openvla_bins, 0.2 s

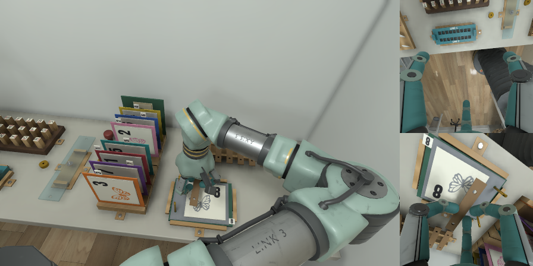R -18 143 618, -6 70 71, -99 -13 5, 19, tips 0 -23 133, 12 8 132, -12 8 132. L -622 -42 370, -6 70 71, 94 -19 27, 142, tips 0 82 147, 71 -41 147, -71 -41 147. Base. Camera 595, 5 -70 -71

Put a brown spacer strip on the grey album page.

116 127 118 126 128 121 7 128 128 128 128 128 128 128 128 128 128 128 128 128 128 128 255 128 128 128 128 128 128 128 128 128 128 128 128
